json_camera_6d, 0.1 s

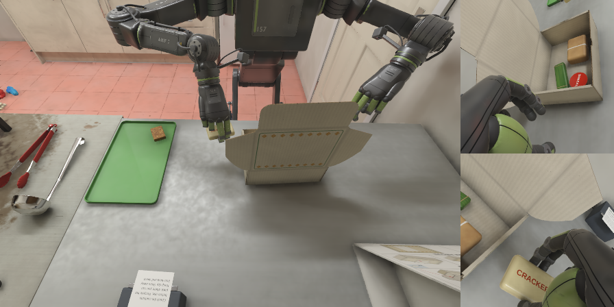R -29 -70 659, -1 59 81, 26 78 -57, 44, tips 15 16 124, 24 74 125, 7 75 125, -10 43 56, -22 42 51. L 371 -119 636, -1 66 75, 83 -41 38, 36, tips 15 -21 125, 24 -72 125, 6 -72 125, -10 -40 66, -21 -39 59. Base. Camera 588, 1 -63 -77
{"right": {"position": [-0.029, -0.070, 0.659], "rotation": [0.965, -0.203, 0.165, 0.261, 0.781, -0.567], "gripper": 0.044, "thumb": [0.015, 0.016, 0.124], "index": [0.024, 0.074, 0.125], "middle": [0.007, 0.075, 0.125], "ring": [-0.010, 0.043, 0.056], "little": [-0.022, 0.042, 0.051]}, "left": {"position": [0.371, -0.119, 0.636], "rotation": [-0.560, -0.629, 0.539, 0.829, -0.414, 0.377], "gripper": 0.036, "thumb": [0.015, -0.021, 0.125], "index": [0.024, -0.072, 0.125], "middle": [0.006, -0.072, 0.125], "ring": [-0.010, -0.040, 0.066], "little": [-0.021, -0.039, 0.059]}, "base": [0.000, 0.000, 0.000]}

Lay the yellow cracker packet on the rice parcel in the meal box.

{"right": {"position": [0.027, -0.059, 0.656], "rotation": [0.995, -0.077, 0.062, 0.099, 0.804, -0.586], "gripper": 0.029, "thumb": [0.016, 0.025, 0.123], "index": [0.023, 0.071, 0.124], "middle": [0.006, 0.071, 0.124], "ring": [-0.011, 0.042, 0.056], "little": [-0.022, 0.042, 0.051]}, "left": {"position": [0.371, -0.119, 0.636], "rotation": [-0.560, -0.629, 0.539, 0.828, -0.413, 0.378], "gripper": 0.035, "thumb": [0.015, -0.022, 0.125], "index": [0.024, -0.072, 0.125], "middle": [0.006, -0.072, 0.125], "ring": [-0.010, -0.040, 0.066], "little": [-0.021, -0.039, 0.059]}, "base": [0.000, 0.000, 0.000]}
